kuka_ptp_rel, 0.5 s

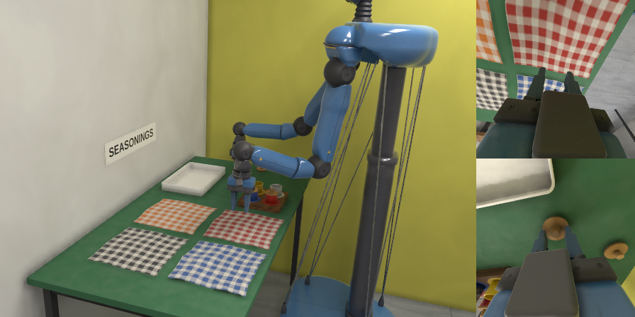R joints -1 23 65 0 -88 1, 571 -204 836, 0 0 -100, 0 -100 0, 36. L joints 34 1 109 0 -111 -124, 376 417 922, 1 0 -100, -100 0 -1, 40. Torso joints 764. Base. Camera -34 1864 1614, 27 -91 -31, -95 -29 4

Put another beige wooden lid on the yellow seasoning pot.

R: PTP_REL {A1 0.01, A2 0.11, A3 -0.61, A4 -0.01, A5 0.48, A6 -0.02}
R: GRIP(29.2)
